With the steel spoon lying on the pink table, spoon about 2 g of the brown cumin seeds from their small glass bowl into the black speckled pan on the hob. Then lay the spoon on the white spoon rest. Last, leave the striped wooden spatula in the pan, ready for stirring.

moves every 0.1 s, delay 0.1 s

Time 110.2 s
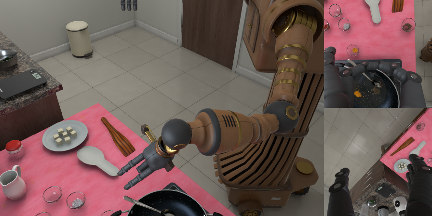C539 R468597546500600500496500400126t500425645i523574647m500574647r477574647e543568575 L488677395466590528580511559000t500510629i523409638m500495630r477406636e586639410

L499501498501497500500t500500499m500501499
L496502495501493499500t500505500i500495497m500494500r500497497
L493504491502488498500t500511500i500490493m500485501r500493494
L492506489503485497500t500513502i500490492m500483501r500491493
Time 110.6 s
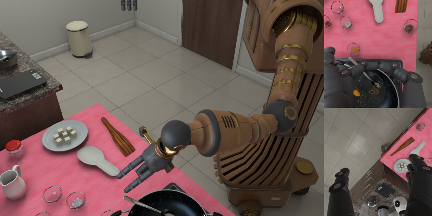C539 R468597546500600500496500400126t500425645i523574647m500574647r477574647e543567575 L486678393465590526573509568006t500514629i523404635m500490630r477404634e584640412

L491506488503483497500t500510501
L491506488503483498500m500494500
L491506488503483498500
L491506488503483498500t500501500
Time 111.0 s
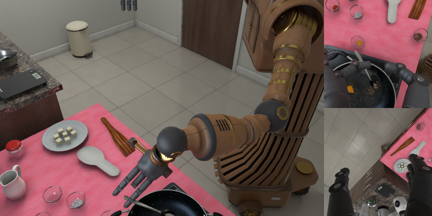C539 R468597546500600500496500400126t500425645i523574647m500574647r477574647e543567575 L483681388463590523556503582027t500523629i523398629m500478631r477397629e581640413

L491507488503483498500i500499500m500501500
L491508487503483499500t500499500
L490509488503483499500
L491510488503484499500
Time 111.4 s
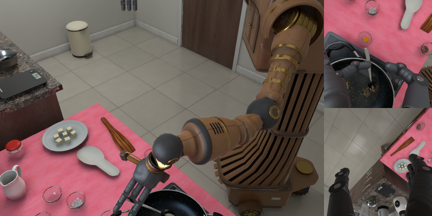C539 R468597546500600500496500400126t500425645i523574647m500574647r477574647e543567575 L478685382460590517530496595026t500523629i523397629m500479631r477397629e574641417

L491511489503485500500
L491511490503486500500
L492511494502491500500
L494511499500496500500
